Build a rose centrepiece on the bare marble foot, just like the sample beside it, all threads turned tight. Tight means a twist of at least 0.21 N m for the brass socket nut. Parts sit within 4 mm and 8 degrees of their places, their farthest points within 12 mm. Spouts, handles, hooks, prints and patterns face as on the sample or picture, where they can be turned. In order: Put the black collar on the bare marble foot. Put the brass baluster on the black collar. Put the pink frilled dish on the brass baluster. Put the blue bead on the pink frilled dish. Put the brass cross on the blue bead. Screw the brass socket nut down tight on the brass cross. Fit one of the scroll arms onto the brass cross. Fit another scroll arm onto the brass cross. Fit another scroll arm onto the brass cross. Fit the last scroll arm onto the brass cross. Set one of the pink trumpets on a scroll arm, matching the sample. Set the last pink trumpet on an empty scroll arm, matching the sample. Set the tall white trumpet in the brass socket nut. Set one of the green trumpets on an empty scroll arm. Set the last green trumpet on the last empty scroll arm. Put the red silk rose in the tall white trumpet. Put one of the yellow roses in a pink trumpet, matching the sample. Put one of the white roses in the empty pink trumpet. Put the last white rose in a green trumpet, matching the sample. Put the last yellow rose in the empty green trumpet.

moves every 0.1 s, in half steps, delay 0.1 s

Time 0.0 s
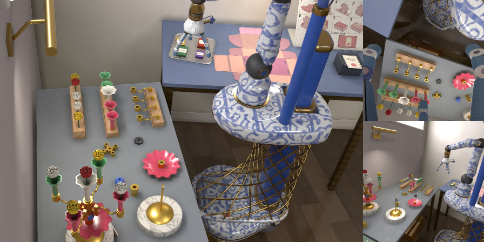C542 R540790681500600499504499400142t500418647i571541647m429541647e618708668

hold
B501502500
B502509500
B504518500
B506526500
B508534500
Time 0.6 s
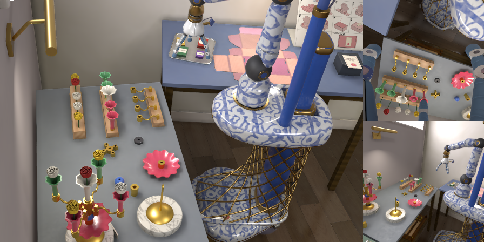C542 R539790674500600499504499400142t500418647i571541647m429541647e616708661

B510541500
B511546500
B512550500
B513554500
B514557500
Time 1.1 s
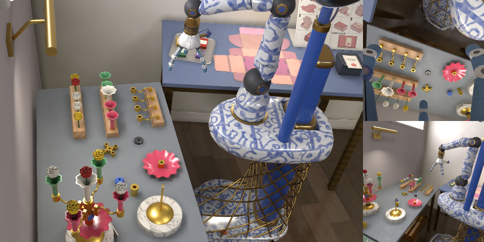C542 R534790648500600499504499400142t500418647i571541647m429541647e611708635

B514558500
B514558500
B513555500
B512552500
B511547500
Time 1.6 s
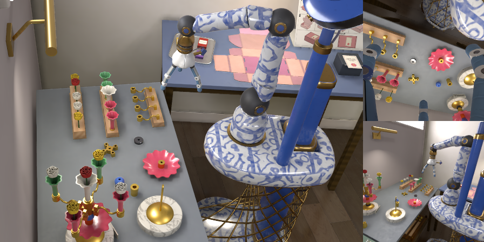C542 R527790614501600499504499400142t500418647i571541647m429541647e605708603

B510542501
B509536501
B507528500
B505520499
B503512500
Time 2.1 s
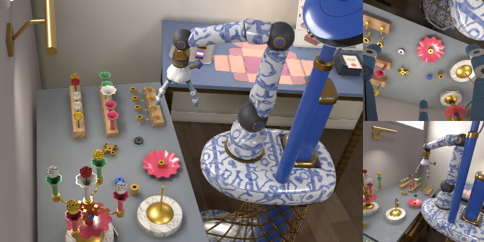C542 R524790598501600499504499400142t500418647i571541647m429541647e602708585

hold
hold
hold
hold
hold
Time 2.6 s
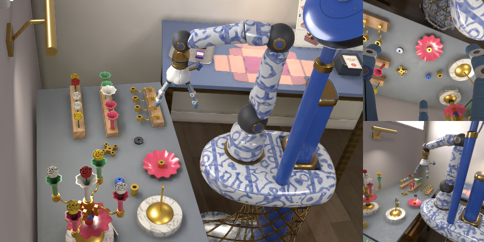C542 R524790597500600499505499400142t500418647i571541647m429541647e602708584

hold
R494504505t500502500i499499500m501499500
R487510509t500507500i494497500m506497500
R475528514t500512500i490494500m510494500
R467550520t500511500i490495500m510495500
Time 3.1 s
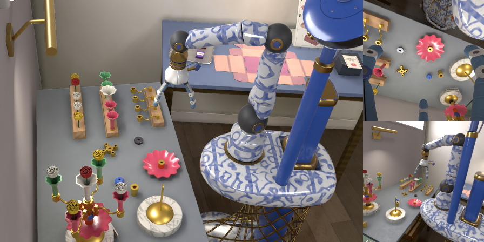C542 R521793599501600499505499400134t500425647i565538647m435538647e597707583

R458570525t500509500i491495500m509495500
R451584529t500506500i491495500m509495500
R449590530t500505500i491494500m509494500
R451590532t500505500i491495500m509495500
R451590532t500506500i491495500m509495500
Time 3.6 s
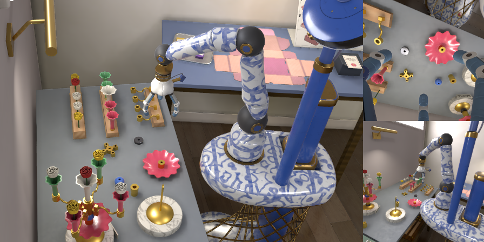C542 R508816607501600499504499400105t500436647i551530647m449530647e571711578

R449590530t500507500i491495500m509495500
R449590530t500508500i490494500m510494500
R451592529t500508500i490494500m510494500
R457594526t500508500i490494500m510494500
R461596522t500508500i491495500m509495500
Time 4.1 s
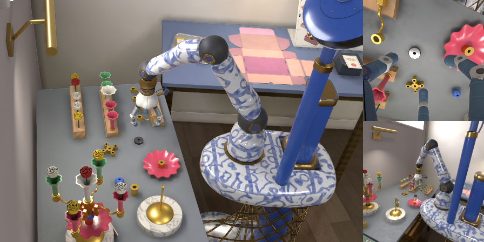C542 R495841615501600499504499400077t500448647i538522647m462522647e545724580

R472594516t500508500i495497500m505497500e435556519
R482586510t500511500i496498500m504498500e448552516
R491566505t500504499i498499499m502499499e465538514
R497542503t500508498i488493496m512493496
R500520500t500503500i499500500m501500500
